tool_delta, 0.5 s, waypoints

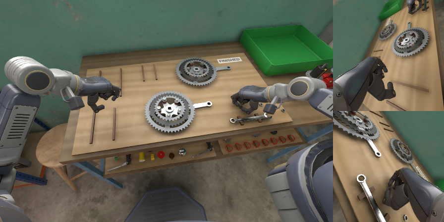R 310 530 371, 0 100 0, -63 0 78, 6, tips 18 32 107, 18 62 108, 6 43 74, -10 40 66, -21 39 60. L -205 436 321, 0 100 0, -67 0 -75, 19, tips 17 -23 106, 17 -71 108, 6 -44 74, -10 -40 66, -21 -39 60. Base. Camera 537, 0 83 56, 100 0 0

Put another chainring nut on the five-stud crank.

R500500500500500500494t500504500i501491500m500500500r500500499l500500500 L500500500500500500501i500500500m500500499r500500500l500500499 B500500500
